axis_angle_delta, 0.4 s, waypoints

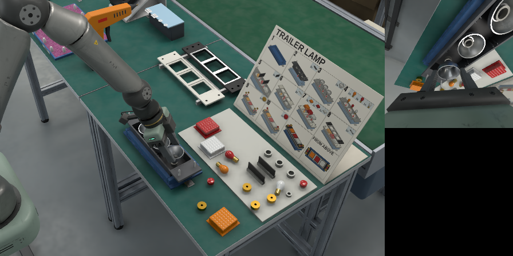R 541 -88 76, 29 -28 -91, 71 71 0, 56. Base. Camera 33 -871 1089, 42 57 -70, 81 -59 1

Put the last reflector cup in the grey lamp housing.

position: 0.0 0.0 -1.5; gripper: 5.3
base: 0.0 0.0 0.0
